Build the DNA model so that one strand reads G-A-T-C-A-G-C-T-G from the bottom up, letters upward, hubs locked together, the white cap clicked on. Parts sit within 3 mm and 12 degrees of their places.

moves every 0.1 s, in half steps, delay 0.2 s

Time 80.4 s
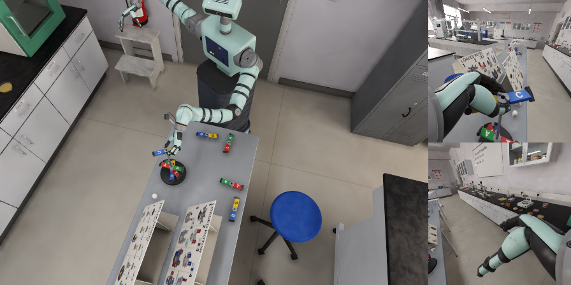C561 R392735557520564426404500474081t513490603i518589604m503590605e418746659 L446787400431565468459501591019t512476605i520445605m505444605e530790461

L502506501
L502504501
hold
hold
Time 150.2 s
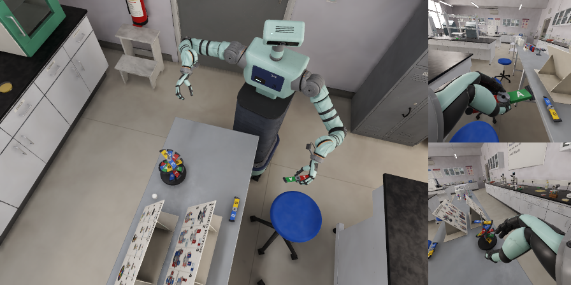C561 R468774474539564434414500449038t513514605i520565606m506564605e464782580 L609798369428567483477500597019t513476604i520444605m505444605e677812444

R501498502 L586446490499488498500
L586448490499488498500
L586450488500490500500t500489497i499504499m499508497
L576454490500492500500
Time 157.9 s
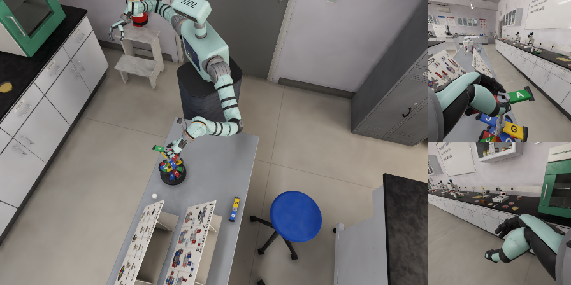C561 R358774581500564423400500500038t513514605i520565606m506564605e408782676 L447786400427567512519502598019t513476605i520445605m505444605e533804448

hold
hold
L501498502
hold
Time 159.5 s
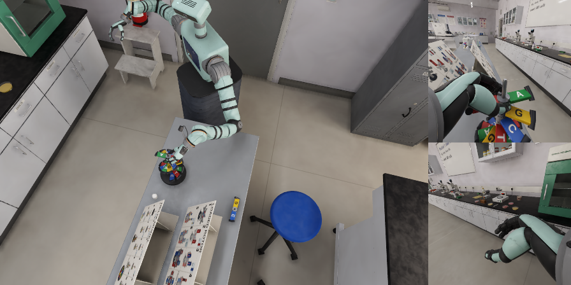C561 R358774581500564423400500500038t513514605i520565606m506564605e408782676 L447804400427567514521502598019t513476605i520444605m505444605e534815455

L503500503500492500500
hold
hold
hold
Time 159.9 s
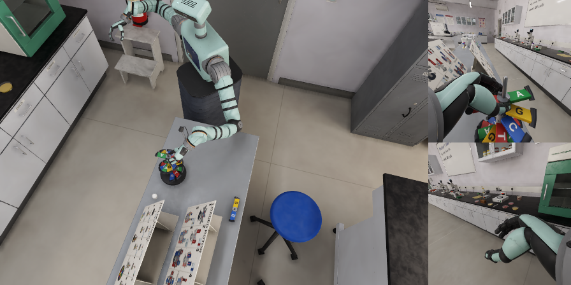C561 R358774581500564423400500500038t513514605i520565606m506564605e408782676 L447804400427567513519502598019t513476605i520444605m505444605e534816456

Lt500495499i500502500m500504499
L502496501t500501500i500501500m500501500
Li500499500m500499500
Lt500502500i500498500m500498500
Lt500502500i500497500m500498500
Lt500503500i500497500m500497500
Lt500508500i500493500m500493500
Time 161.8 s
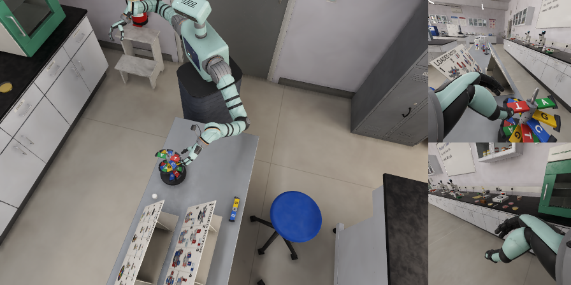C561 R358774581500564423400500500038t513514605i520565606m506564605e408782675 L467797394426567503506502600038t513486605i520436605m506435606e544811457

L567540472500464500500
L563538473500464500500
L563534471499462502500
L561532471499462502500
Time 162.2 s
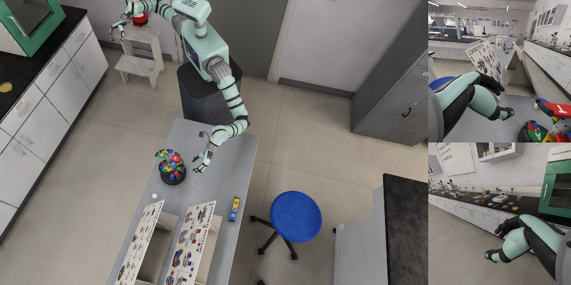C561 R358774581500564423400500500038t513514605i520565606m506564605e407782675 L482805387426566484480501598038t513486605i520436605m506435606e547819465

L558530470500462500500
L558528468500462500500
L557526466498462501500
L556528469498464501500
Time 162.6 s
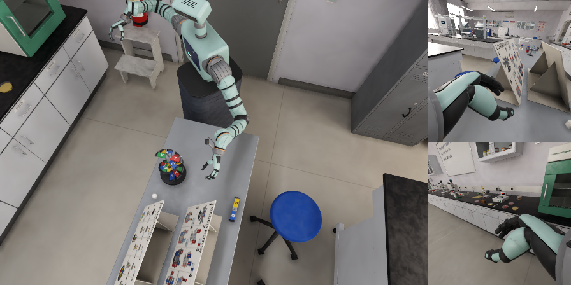C561 R358774581500564423400500500038t513514605i520565606m506564605e407782675 L495813380433565464454501589038t513486605i520436605m506435606e546824471

L556530469498464501500
L558534470500462500500
L559536472500462500500
L559540472498462501500
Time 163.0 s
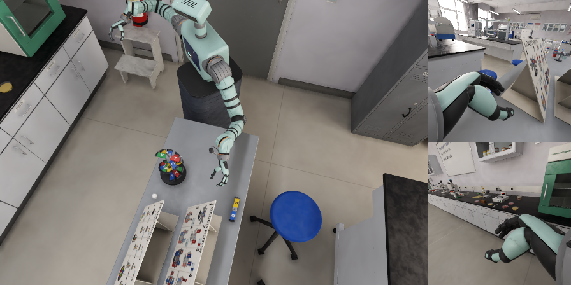C561 R358774581500564423400500500038t513514605i520565606m506564605e407782675 L508820372444564447432501573038t513486605i520436605m506435606e541828473

L561542473498462501500
L566548474498462501500
L568550474498464501500e484502494
L561550473498468501500e489496489
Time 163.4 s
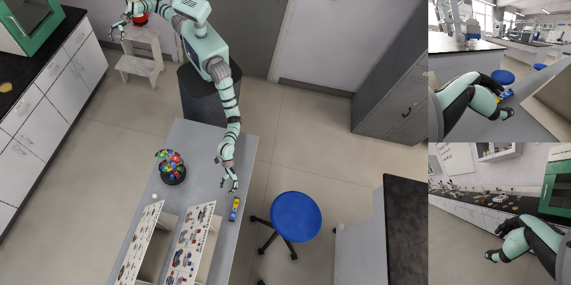C561 R358774581500564423400500500038t513514605i520565606m506564605e407782675 L522829365461563434414500551038t513486605i520436605m506435606e536831473

L552546476498472501500
L536540480500480500500
L519532485500488500500
L506522490
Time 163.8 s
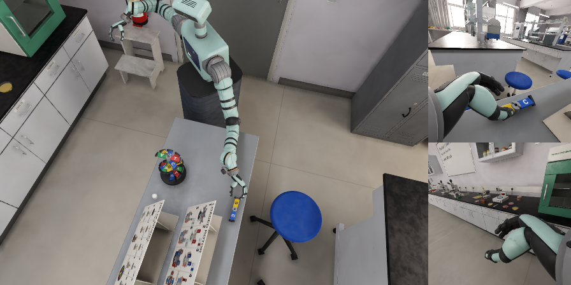C561 R358774581500564423400500500038t513514605i520565606m506564605e408782675 L535840359476563426405500531038t513486605i520436605m506435606e533830471

L500512494499496498500
L499506496
L499502498500500500500
hold
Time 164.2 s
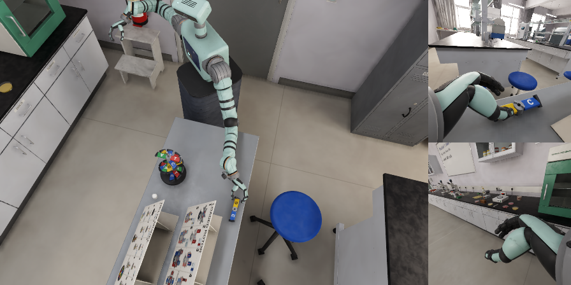C561 R358774581500564423400500500038t513514605i520565606m506564605e407782675 L537845357480563425404501527038t513486605i520436605m506435606e531830469

hold
L496504493
L489512482498500501500
L487520473
L487526468t500497500i500503500m500503500
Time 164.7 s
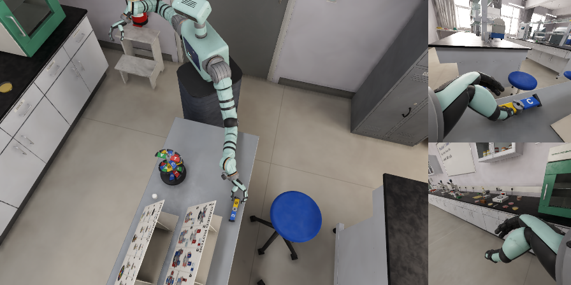C561 R358774581500564423400500500038t513514605i520565606m506564605e408782675 L536846356479563425404500527038t513486605i520436605m506435606e530829468

L490522470t500494500i500505500m500506500
L494518477
L498510486t500495500i500505500m500506500
L498502492t500495500i500505500m500506500
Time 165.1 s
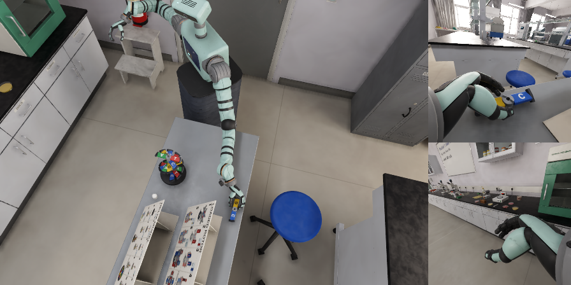C561 R358774581500564423400500500038t513514605i520565606m506564605e407782675 L533852349479562425404500527033t513484605i520438605m506438606e526825462

L499498498t500495500i500505500m500506500
L500498500t500495500i500505500m500506500
Lt499500499i500505500m500501499
Lt500495498i500501499m500503498
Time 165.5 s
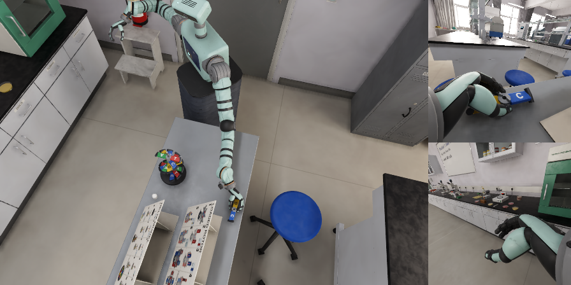C561 R358774581500564423400500500038t513514605i520565606m506564605e408782675 L532854346479562424404500527022t513479605i520444605m506444606e525823460

Lt500491498i500502499m499505498
Lt501488497i500502499m499505498
L502496501t500491498
L502484501
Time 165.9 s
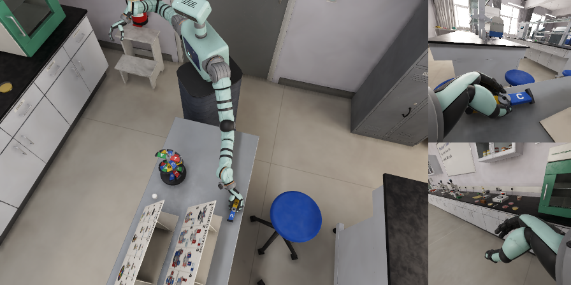C561 R358774581500564423400500500038t513514605i520565606m506564605e408782675 L532854346479562425404500527021t513479604i520445605m506445605e524823459

L501470504499502502500
L493462519499508502500
L483460538498516501500e531526539
L473456555496524501500e543532555
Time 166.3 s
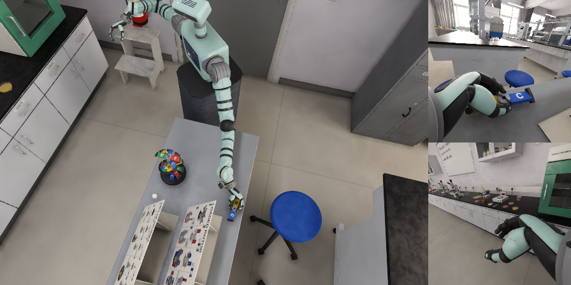C561 R358774581500564423400500500038t513514605i520565606m506564605e408782675 L532851346478562424404500528020t513477604i520445605m505445606e525823460

L465452569495530503500t501491498i499504499m500506498e548532566
L460452577493534504500t501490498i499505499e553526569
L459452579493536504500t501489498e561514565
L459454579495538503500
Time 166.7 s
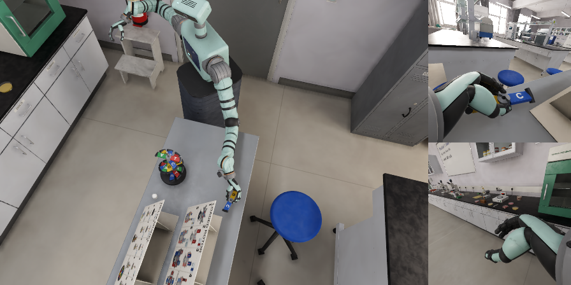C561 R358774581500564423400500500038t513514605i520565606m506564605e408782675 L526842358466560428410500543020t513477604i520445605m505445605e533830471

L460456577495538505500t501489497
L462456574495540505500
L461456572497540505500
L457460571497540505500e567468534
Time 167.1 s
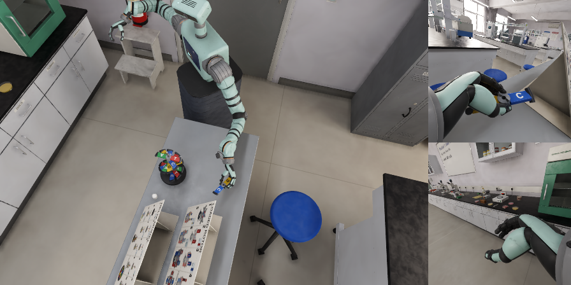C561 R358774581500564423400500500038t513514605i520565606m506564605e407782675 L517832375446556437424500565019t513477605i520445605m505445606e546832485

L453462571497540505500e563464527
L450464567498538507500e555464521
L445466566500538506500e549464512
L441468565499540504500
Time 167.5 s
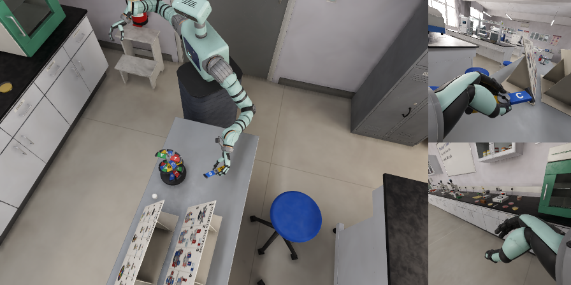C561 R358774581500564423400500500038t513514605i520565606m506564605e407782675 L505823393427552456449501586019t513477604i520445605m505445606e561825493

L436470564499540504500
L430472562501540504500
L425474561501540504500
L421476560501540502500
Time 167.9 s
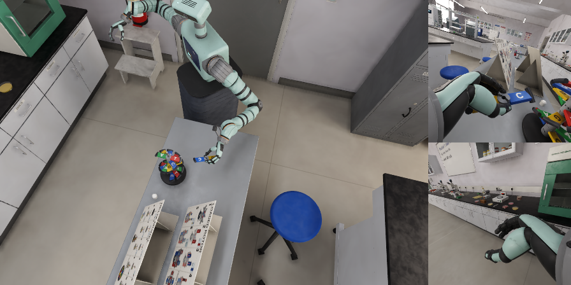C561 R358774581500564423400500500038t513514605i520565606m506564605e407782675 L493817406417550475471500596019t513477604i520445605m505445606e567820494

L416478557501538502500
L413480556500536500500
L411482555500536500500
L410484551500536500500
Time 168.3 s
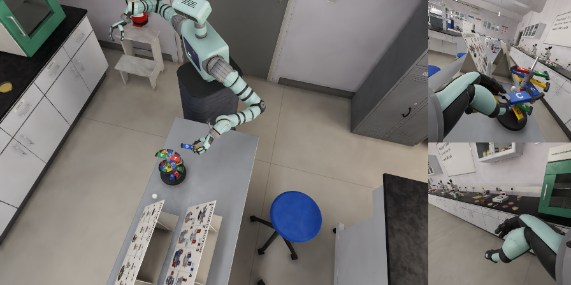C561 R358774581500564423400500500038t513514605i520565606m506564605e407782675 L475812420413548499499500600019t513477604i520445605m505445606e569814487

L408486549499534498500
L407488547499532496500
L407490545499530496500
L405488546499528496500
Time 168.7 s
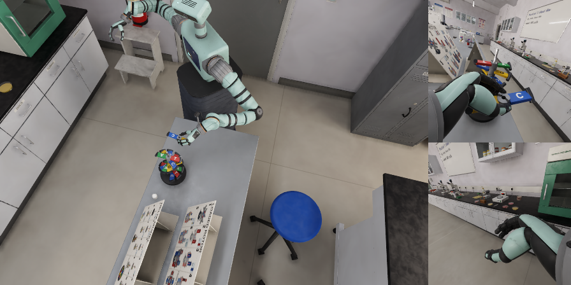C561 R358774581500564423400500500038t513514605i520565606m506564605e407782675 L455810432416550521525500597019t513477604i520445605m505445606e563812474

L405486548499528496500
L407482547499526496500
L410478549497524495500e407492446
L410476551497524495500e401492454
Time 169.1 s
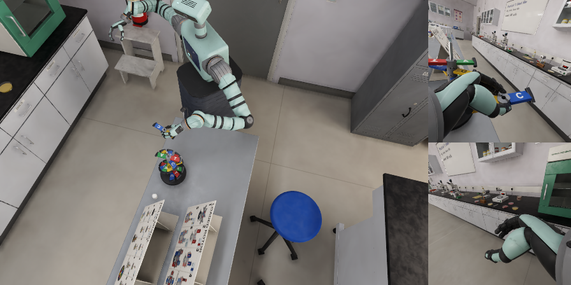C561 R358774581500564423400500500038t513514605i520565606m506564605e407782675 L434808443424552539545500589019t513477604i520445605m505445606e548810459

L411474553497524495500i499506498e397490461
L411472555497522495500e392488469
L411470555497520497500
L413468554495518497500
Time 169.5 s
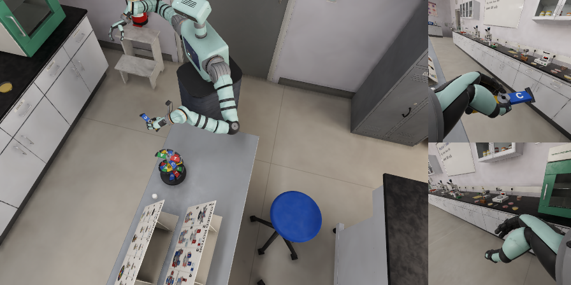C561 R358774581500564423400500500038t513514605i520565606m506564605e408782675 L414804455435557550561500579019t513477604i520445605m505445606e526809448

L415466556495518497500
L416464557495518497500
L416460559495516497500
L418460559495514497500
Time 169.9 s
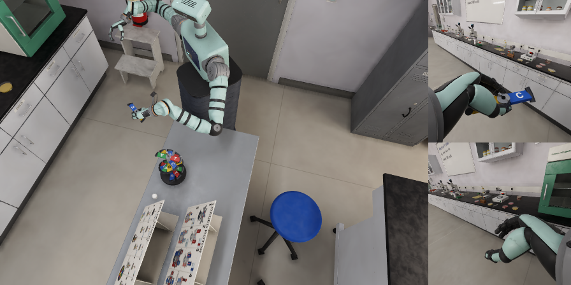C561 R357774581500564423400500500038t513514605i520565606m506564605e408782676 L395798467445560558572500570019t513477604i520446605m505445606e502805445

L420458558495514497500
L421456560495514497500
L421456560495512497500
L423456562496510499500
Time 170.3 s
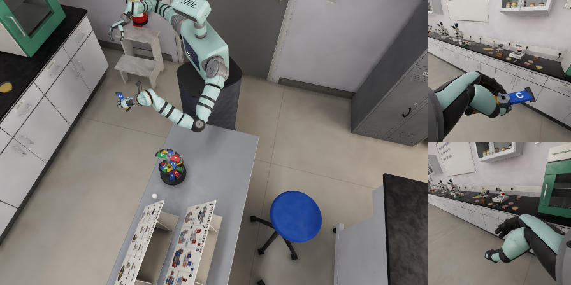C561 R357774581500564423400500500038t513514605i520565606m506564605e408782676 L377791480454564562580500560019t513477604i520446605m505445606e479799448

L427454559496510499500
L435458552496508499500
L448462545498506499500
L461470533498504501500
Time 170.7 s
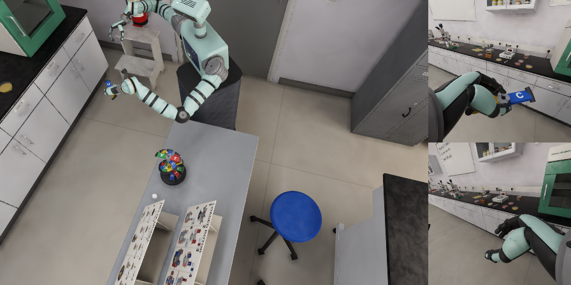C561 R357774582500564423400500500038t513514605i520565606m506564605e408782676 L360782494462567564585499552019t513477604i520446605m505445606e460789456

L475478521499502502500
L488486509
Lt500491498i499504498
Lt500493499i499503499m500505499
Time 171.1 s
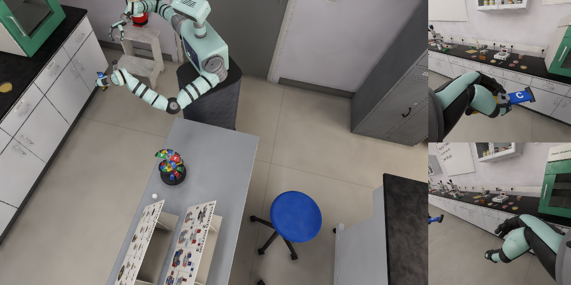C561 R357774582500564423400500500038t513514605i520565606m506564605e408782676 L350776502465568564588500548019t513477604i520446605m505445606e449781465

L504496499500500500500
hold
Lt500492498
hold
